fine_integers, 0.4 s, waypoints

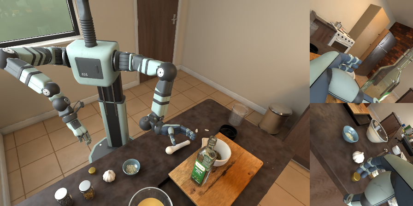R 456 76 125, 0 1 -100, 57 82 1, 45, tips 13 10 104, 20 67 105, 6 68 105, -8 34 55. L 463 543 216, 82 57 3, 57 -82 -2, 81, tips 13 11 103, 18 -89 104, 3 -90 105, -11 -90 102. Camera 953 463 794, -78 -8 -62, -13 99 3
45558,7609,12518,-9463,-29938,-177,4482,1254,1017,10437,2012,6749,10536,550,6769,10508,-842,3386,5540,46273,54268,21586,-18435,-5521,-18872,8060,1272,1062,10302,1764,-8900,10388,331,-8976,10521,-1098,-8965,10173

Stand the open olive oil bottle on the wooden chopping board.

done
